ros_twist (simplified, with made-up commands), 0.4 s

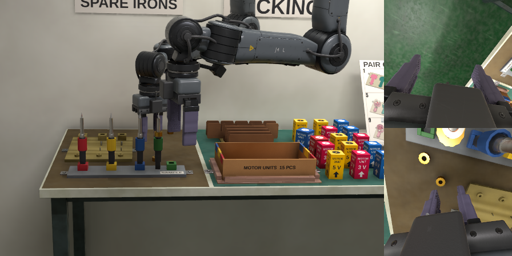R 342 -151 79, -1 0 -100, 99 17 -1, 33. L 383 253 205, 0 0 -100, 0 -100 0, 94. Base. Camera 736 1310 528, -32 -91 -27, -94 33 3

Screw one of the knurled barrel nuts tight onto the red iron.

right_twist: {linear: {x: -0.039, y: -0.006, z: -0.071}, angular: {x: 0.00, y: 0.00, z: 0.07}}
right_gripper: {position: 0.033}
left_twist: {linear: {x: 0.000, y: 0.000, z: 0.000}, angular: {x: 0.00, y: 0.00, z: 0.00}}
left_gripper: {position: 0.094}
cmd_vel: {linear: {x: 0.000, y: 0.000}, angular: {z: 0.000}}
